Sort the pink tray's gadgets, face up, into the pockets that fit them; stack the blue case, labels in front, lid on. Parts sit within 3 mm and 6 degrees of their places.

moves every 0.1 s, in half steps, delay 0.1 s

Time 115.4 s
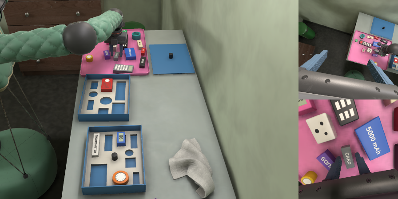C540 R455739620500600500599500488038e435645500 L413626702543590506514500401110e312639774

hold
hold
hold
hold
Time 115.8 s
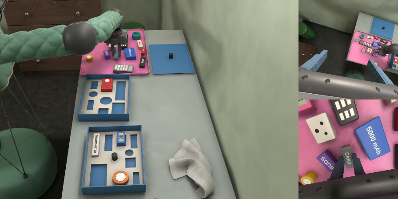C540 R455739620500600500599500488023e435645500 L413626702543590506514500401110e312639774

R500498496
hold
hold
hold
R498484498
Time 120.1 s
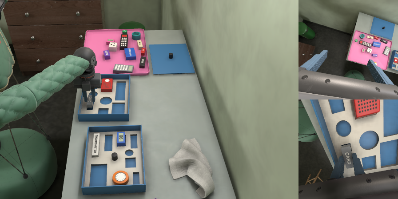C540 R434735522500600500600500503023e375661412 L414626701543590506514500401110e312639774

R498512498
R498512500e510496506
R498512500
hold
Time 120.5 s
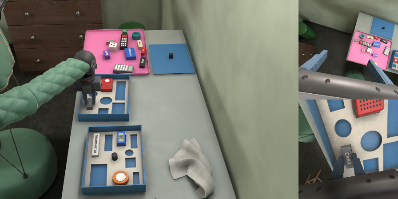C540 R434738522500600500600500503023e375662412 L413626701543590506514500401110e312639774

hold
hold
R498500500500500500510
R498500500500500500506
hold
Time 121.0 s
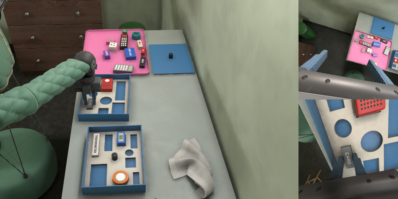C540 R434739522500600500600500503033e376662412 L413626701543590506514500401110e312639774

hold
hold
hold
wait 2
R500486500
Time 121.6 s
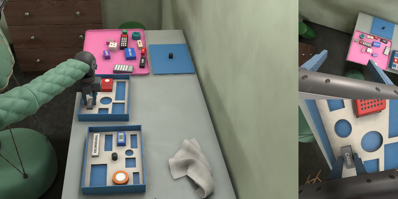C540 R434739522500600500600500503029e376662412 L413626701543590506514500401110e312639774

R498472500
R498462498
R498456502
R499456526500498500500
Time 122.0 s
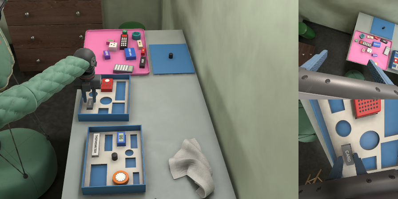C540 R434734521500600500600500503029e375661412 L414626701543590506514500401110e312639774

R502458552500496500515e550460540
R505470584500494500500e577450565
R506484608500494500500e596452584
R507492624500492500500e606456600
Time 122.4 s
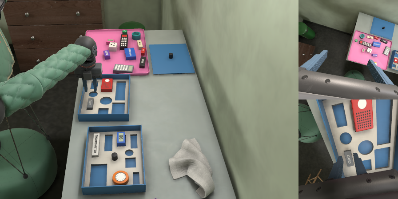C540 R435726532500600500600500506030e383653419 L413626701543590506514500401110e312639774

R507494626500492500500e602462606
R507496628502492500500e597468610
R507498628502492500500e591472616
R507498628502494498500e585480622
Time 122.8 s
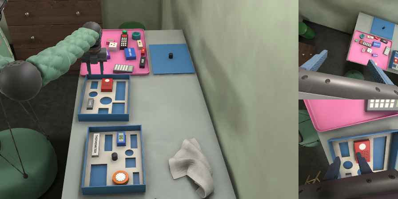C540 R438725560500600499599500512044e405644441 L414627702543590506514500401110e312639774

R507498628502494498500e577486625
R509498626502492500500e569492625
R509496628502492500500e563496627
R507500620502492500500e553502624
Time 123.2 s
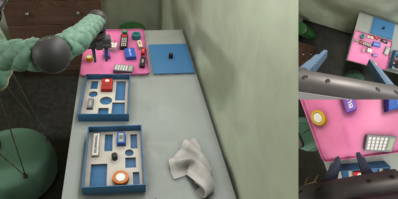C540 R440725590500600500599500517044e422639469 L413626702543590506514500401110e312639774

R507502612502494500500e545506616
R506506594502494498500
R505512576
R502518548502496500500
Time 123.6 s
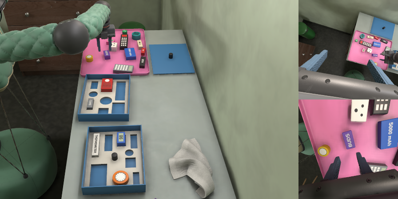C540 R442726615500600500598500522044e431638493 L414626702543590506514500401110e312639774

R501518524
R500510508
hold
R498498498
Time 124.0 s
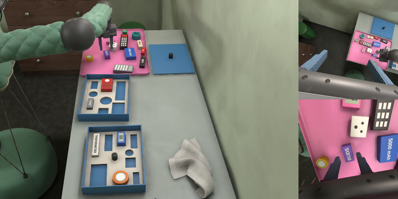C540 R442730622500600500597500524044e434641500 L414626702543590506514500401110e312639774

hold
hold
hold
hold
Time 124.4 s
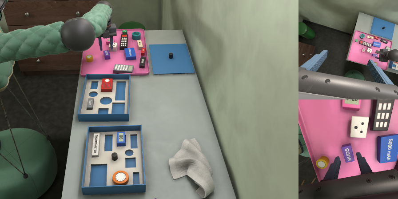C540 R442730622500600500597500524044e434641500 L413626702543590506514500401110e312639774

R498496494
hold
hold
hold
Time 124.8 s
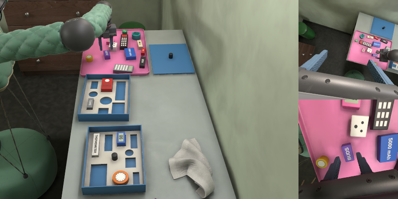C540 R442730622500600500597500524044e434641500 L413626702543590506514500401110e312639774

R498510498
R498524498
R498530498
R498528498e509518516
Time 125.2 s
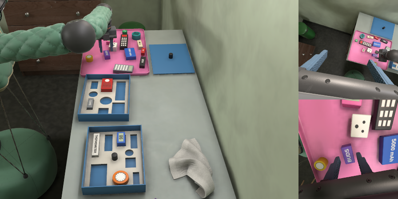C540 R442734622500600500597500524044e434643500 L413626702543590506514500401110e312639774

R498520498
R498512498
R498506498
hold
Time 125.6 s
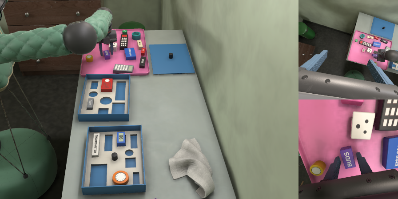C540 R442739622500600500597500524044e435645501 L413626702543590506514500401110e312639774

hold
R500496498500500500460
R500496498500500500460
R498496498500500498460
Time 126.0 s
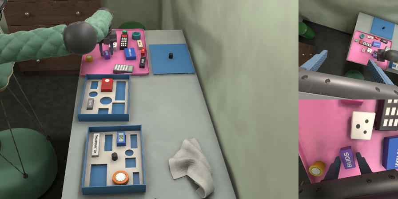C540 R442739622500600500597500524032e435645501 L413626702543590506514500401110e312639774

R498498496500500498490
R498498498500500500490
R498498498500500500490
hold
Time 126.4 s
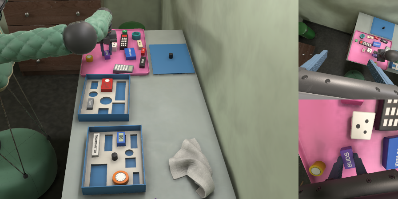C540 R442739622500600500597500524029e435645501 L413626702543590506514500401110e312639774

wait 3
R498484498
R498470498
R498456498
R498448494
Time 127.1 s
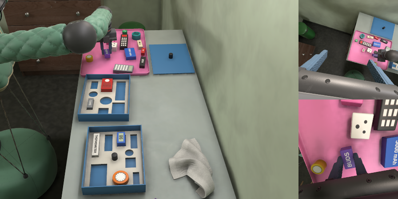C540 R442736622500600500597500524029e435643501 L414626702543590506514500401110e312639774

R495448476500502500500
R492454450500506500500e482480459
R491468422500508500500e477488433
R488480400500510502500e472500413
